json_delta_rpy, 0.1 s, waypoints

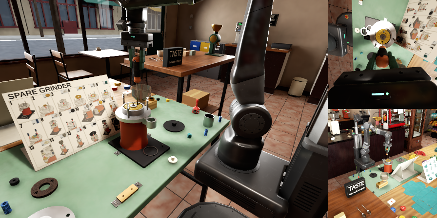R 476 127 362, 0 0 -100, 95 31 0, 31. Base. Camera -53 606 515, 56 -71 -43, -77 -64 5

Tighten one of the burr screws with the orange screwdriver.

{"arm": {"position": {"x": 0.0, "y": 0.3, "z": -3.3}, "rotation": {"roll": -0.2, "pitch": 0.4, "yaw": -16.3}, "grip": 0.20}, "base": {"forward": 0.6, "left": 0.3, "turn_left": 0.0}}
